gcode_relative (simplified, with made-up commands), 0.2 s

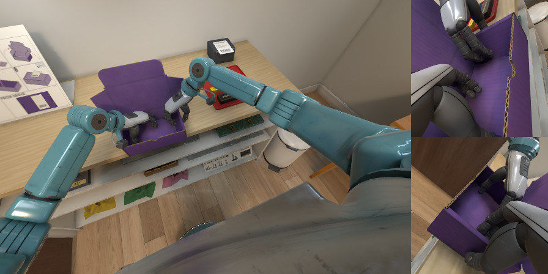R 554 -82 31, 0 0 -100, 11 99 0, 21, tips 15 31 124, 21 66 125, 4 68 125. L 554 51 17, 1 0 -100, -59 81 -1, 77, tips 15 -1 124, 21 -94 125, 4 -93 125. Base. Camera 155 -27 528, 49 -21 -84, -39 -92 0

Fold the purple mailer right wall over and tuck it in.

T1 G91 G1 X0.2 Y-0.7 Z0.1 A2.5 B-0.3 C-0.3 S5.3
T1 M100 (thumb) 0.4 2.6 -0.9
T1 M100 (index) 0.0 -1.7 -0.5
T1 M100 (middle) 0.0 -1.3 0.1
T2 G91 G1 X0.0 Y0.0 Z0.0 A0.0 B0.0 C0.0 S79.1
